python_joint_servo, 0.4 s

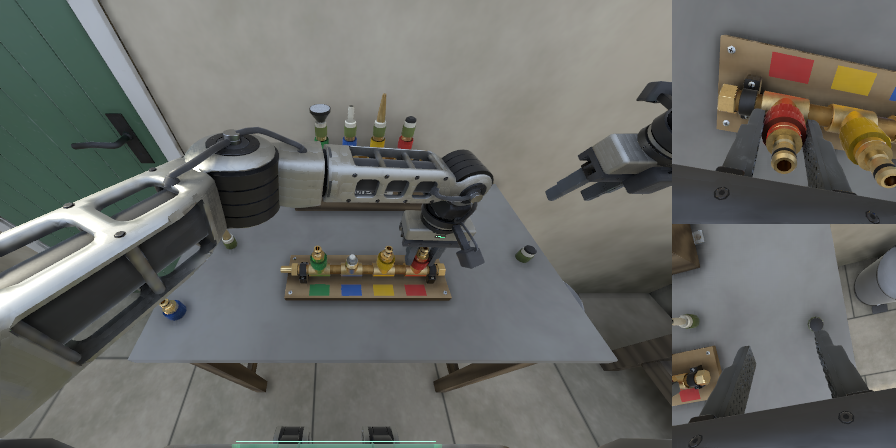R joints 76 86 -67 111 -96 80 25, 427 -415 223, 34 0 -94, 0 -100 0, 54. L joints 81 -19 -98 62 -95 82 -100, 381 -174 83, 0 0 -100, 3 100 0, 34. Torso joints 475. Base. Head 0 49. Camera 118 0 495, 66 0 -75, 0 -100 0
right.servo_j([1.320, 1.503, -1.172, 1.941, -1.679, 1.398, 0.436])
right.gripper.move(0.054)
left.servo_j([1.422, -0.338, -1.713, 1.079, -1.656, 1.424, -1.739])
left.gripper.move(0.034)
torso.move(0.475)
base.move(0.000, 0.000, 0.000)
head.move(0.000, 0.855)

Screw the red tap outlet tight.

left.servo_j([1.436, -0.337, -1.732, 1.082, -1.633, 1.405, -2.667])
left.gripper.move(0.024)
head.move(-0.001, 0.854)
